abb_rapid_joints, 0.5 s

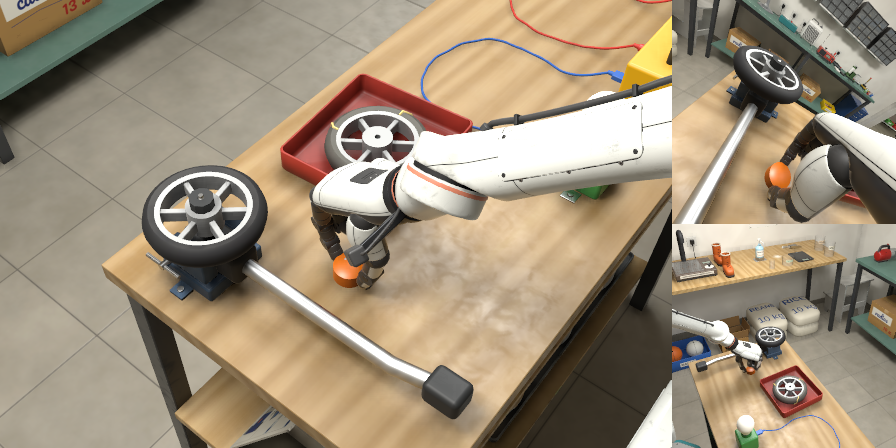R joints -8 2 127 -41 22 43, 587 51 26, 0 0 -100, 98 -19 0, 20, tips 21 37 176, 21 95 177, 9 63 90, -14 59 80, -31 59 73. Torso joints 421. Camera 171 565 878, 42 -49 -76, -77 -64 -1
MoveAbsJ [-7.9,2.0,126.7,-41.1,22.4,43.4], vmax, fine, tool0;
g_MoveTo 20.4;
Set_thumb [21.2,36.8,176.3];
Set_index [21.0,94.5,177.3];
Set_middle [9.4,62.6,90.4];
Set_ring [-14.3,58.6,80.4];
Set_little [-30.9,58.9,73.1];
Set_torso [420.9];

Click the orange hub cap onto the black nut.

MoveAbsJ [-7.9,-1.7,123.9,-34.5,28.8,32.8], vmax, fine, tool0;
g_MoveTo 5.5;
Set_thumb [24.2,68.0,166.4];
Set_index [26.1,65.2,167.8];
Set_middle [9.4,63.5,89.6];
Set_ring [-14.4,59.7,79.4];
Set_little [-30.6,59.5,71.8];
